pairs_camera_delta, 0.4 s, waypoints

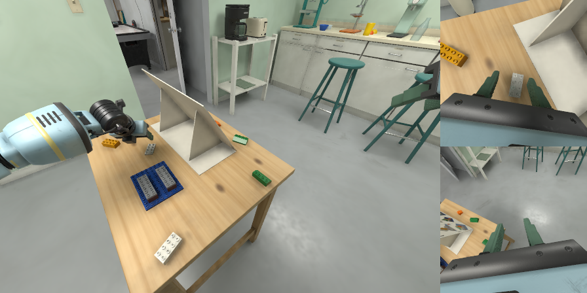R 358 -81 299, 17 3 98, 97 15 -18, 42. L -313 -36 660, -3 23 97, 100 -5 4, 60. Base. Camera 479, 0 -74 -67

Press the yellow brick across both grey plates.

R: position x=-1 y=+0 z=+0 | L: position x=-154 y=-18 z=+15 rotation rx=+1.6 ry=+12.0 rz=+10.2 grip=+25 | base forward=+0 left=+0 turn_left=+0.0
